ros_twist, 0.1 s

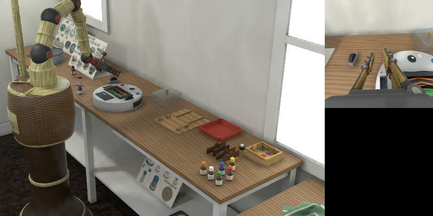R 660 256 155, 82 5 -58, 6 -100 0, 28. Base. Camera -890 -2663 1400, 50 75 -42, 83 -55 0

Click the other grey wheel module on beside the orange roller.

twist: {linear: {x: 0.019, y: 0.052, z: 0.004}, angular: {x: -0.01, y: 0.00, z: -0.09}}
gripper: {position: 0.028}
cmd_vel: {linear: {x: 0.000, y: 0.000}, angular: {z: 0.00}}
